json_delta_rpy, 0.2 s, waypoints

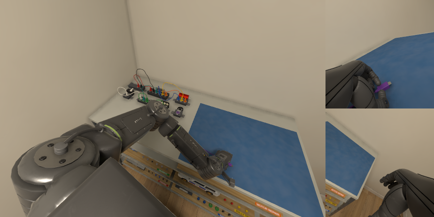R 344 -420 309, 0 0 -100, 100 1 0, 81, tips 13 -10 103, 18 89 104, 3 90 105, -11 90 102, -24 88 86. L 485 -77 3, 24 -35 -90, -96 4 -28, 4, tips 15 -27 90, 15 -51 91, 5 -37 62, -8 -34 56, -18 -33 50. Base. Head 37 46. Camera 117 46 623, 56 42 -72, 60 -80 0

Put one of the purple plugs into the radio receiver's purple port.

{"right": {"position": {"x": 0.3, "y": 0.2, "z": 0.1}, "rotation": {"roll": -0.1, "pitch": 0.0, "yaw": 0.0}, "thumb": {"thumb_x": 0.0, "thumb_y": 0.1, "thumb_z": 0.0}, "index": {"index_x": 0.0, "index_y": -0.1, "index_z": 0.0}, "ring": {"ring_x": 0.0, "ring_y": -0.1, "ring_z": 0.0}}, "left": {"position": {"x": 5.0, "y": -0.1, "z": -1.8}, "rotation": {"roll": 0.3, "pitch": 1.5, "yaw": 0.0}, "grip": 0.06, "thumb": {"thumb_x": -0.2, "thumb_y": -0.2, "thumb_z": 0.4}, "index": {"index_x": -0.8, "index_y": -1.1, "index_z": 0.9}, "middle": {"middle_x": 0.4, "middle_y": -0.2, "middle_z": -0.1}, "ring": {"ring_x": 0.0, "ring_y": 0.1, "ring_z": 0.4}, "little": {"little_x": 0.2, "little_y": -0.1, "little_z": -0.1}}}
